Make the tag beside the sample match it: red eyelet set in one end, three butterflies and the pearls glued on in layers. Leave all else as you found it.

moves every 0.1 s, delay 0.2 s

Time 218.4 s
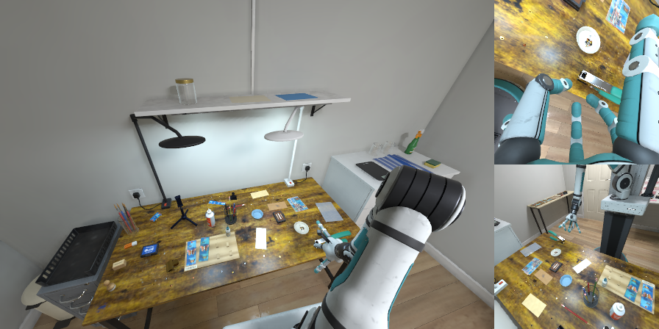C534 R601705363493576564594526479034t500475647i611464631m515520647r485520646l387464629e584560302

R536508502519522527500
R535510504520519529500
R533513506521516529500
R527515508518513525500
R519514510514509519500
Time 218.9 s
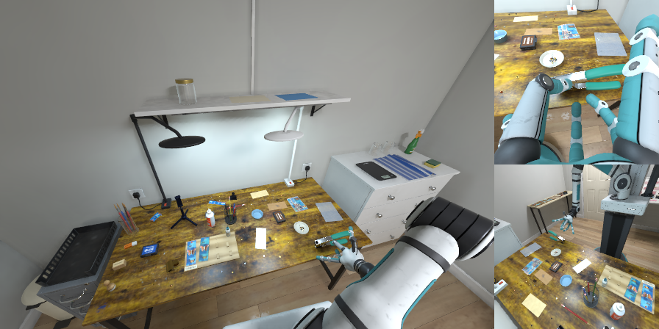C534 R620709366491544589554577467034t500475647i611464631m515520647r485520646l387464629e608582299

R510510508509505512500
R503504503
R500500500
hold
hold
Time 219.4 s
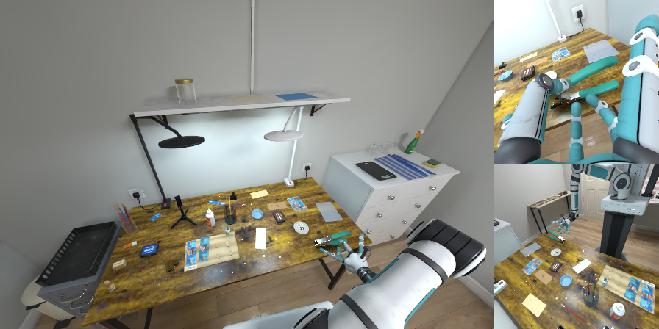C534 R626713369491529595535590475034t500475647i611464631m515520647r485520646l387464629e614595300

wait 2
R498499499
R497499499
hold
R499499500
hold
R499500501
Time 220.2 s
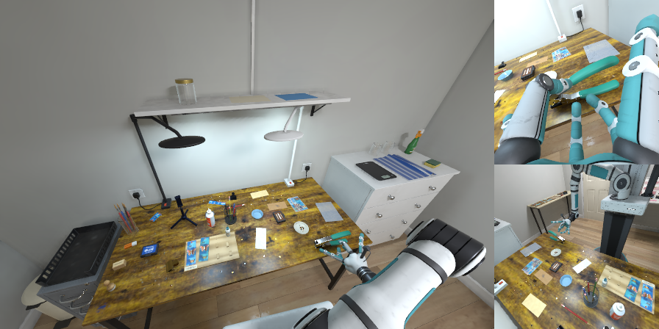C534 R626713369492530595535590475034t500475647i611464631m515520647r485520646l387464629e614595300

R498502508
R497505516
R497506522
R497506522
R498505519
R498504515t500502500i502500498m498498500r501499500
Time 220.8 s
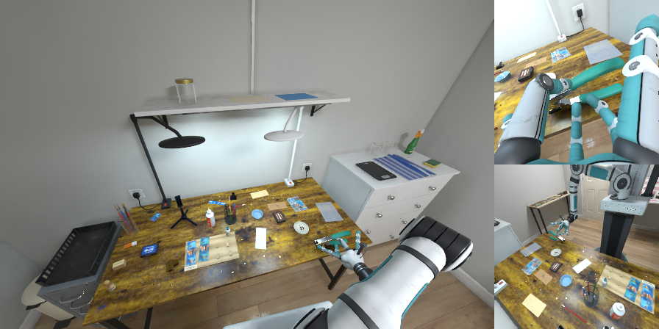C534 R625716377491530595535590475034t500475647i611464631m515520647r485520646l387464629e612598306

R498502511t500503499m498497499r502498500
R498501507t500512495i500501500m493491495r506492496l503501503
Rt500501500i503499497m499499500r501499500l500500499
Rt500505498i502499498m497496498r503496498l502500501
Rt500495502i504498496m503503502r498503502l499500499
